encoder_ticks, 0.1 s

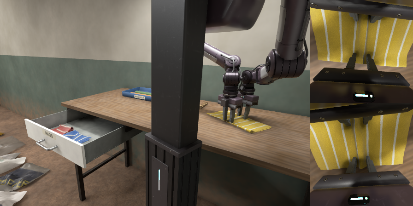R joints 17 -3 -31 63 -44 -77 -92, 429 7 865, -5 2 -100, 25 97 1, 28. L joints 52 20 -103 88 -58 -37 138, 326 32 864, 5 -2 -100, -24 -97 0, 31. Torso joints 944. Base. Camera -516 -378 1202, 62 73 -28, 76 -65 0
2244,2017,1697,2763,1543,1169,1006,28,2636,2271,874,3048,1390,1625,3614,31,944,0,0,2048

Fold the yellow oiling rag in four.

2243,2020,1692,2760,1546,1175,1006,25,2634,2269,872,3043,1393,1626,3611,26,943,0,0,2048
